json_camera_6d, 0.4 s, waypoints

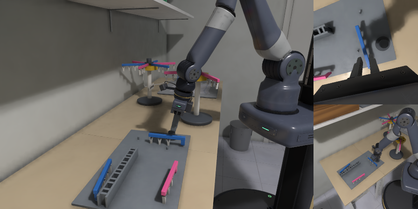R 69 86 842, -20 91 36, 24 -31 92, 21. Base. Camera 1178, 0 -95 -31
{"arm": {"position": [0.069, 0.086, 0.842], "rotation": [-0.950, -0.269, 0.158, 0.241, -0.310, 0.920], "gripper": 0.021}, "base": [0.000, 0.000, 0.000]}

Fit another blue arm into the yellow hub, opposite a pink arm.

{"arm": {"position": [0.069, 0.128, 0.856], "rotation": [-0.950, -0.267, 0.162, 0.242, -0.303, 0.922], "gripper": 0.021}, "base": [0.000, 0.000, 0.000]}
